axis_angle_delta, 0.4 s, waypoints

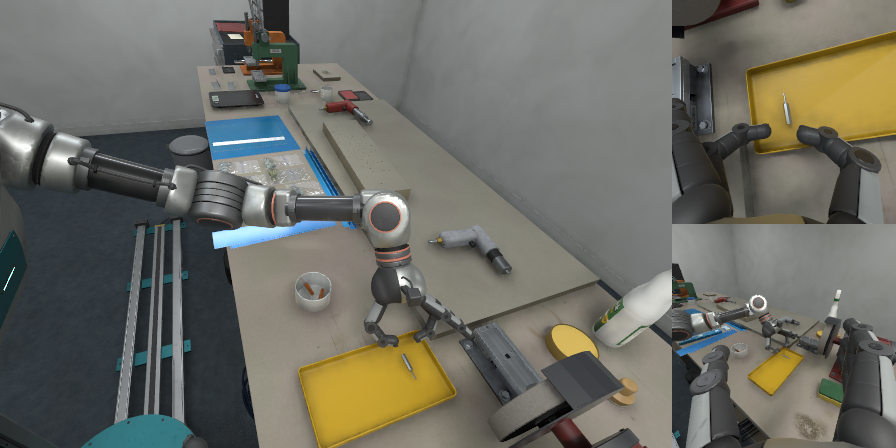R 403 -305 1192, 81 58 -7, 58 -80 12, 126, tips 0 -75 145, 23 74 147, 0 74 147, -23 74 147. L 672 -118 939, 3 -60 -80, -95 23 -21, 26, tips 0 23 129, 23 -102 129, 0 -21 130, -23 -102 129. Camera 417 -327 1459, 31 68 -66, 93 -35 8

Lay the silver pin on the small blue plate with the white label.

right position: 0.0 0.0 0.0
left position: -0.2 -1.7 -2.3; rotation: -0.83 -0.16 0.53 2.0; gripper: 1.6; thumb: 0.0 -0.5 0.0; index: 0.0 0.0 0.1; middle: 0.0 0.6 0.0; ring: 0.0 0.0 0.1
